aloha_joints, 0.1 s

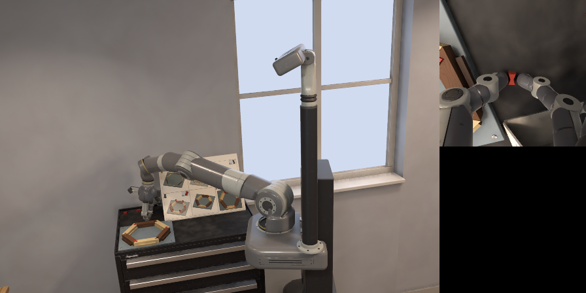R joints 22 74 -37 44 21 78 20, 712 -433 25, 12 -2 -99, -3 -100 1, 12, tips 0 -19 176, 30 117 164, 0 16 178, -30 118 163. Torso joints 892. Base. Camera 15 1476 1007, 15 -94 -30, -99 -13 -7
[0.376, 1.285, -0.653, 0.761, 0.363, 1.362, 0.346, 0.08, 0.000, -0.019, 0.176, 0.030, 0.117, 0.164, 0.000, 0.016, 0.178, -0.030, 0.118, 0.163, 0.892, 0.000, 0.000, 0.000]

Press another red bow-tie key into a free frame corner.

[0.376, 1.285, -0.653, 0.761, 0.363, 1.362, 0.346, 0.03, 0.000, -0.014, 0.176, 0.030, 0.124, 0.156, 0.000, 0.013, 0.178, -0.030, 0.124, 0.157, 0.892, 0.000, 0.000, 0.000]
